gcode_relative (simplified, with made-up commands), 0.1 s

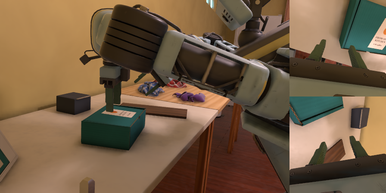R 532 -211 938, 72 -4 -70, 70 8 71, 60. L 513 129 939, 1 -10 -99, 11 -99 10, 60. Base. Camera 198 850 1135, 28 -94 -21, -95 -30 6

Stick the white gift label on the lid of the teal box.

T2 G91 G1 X-0.4 Y2.1 Z0.3 A-0.3 B0.0 C0.0 S60.4
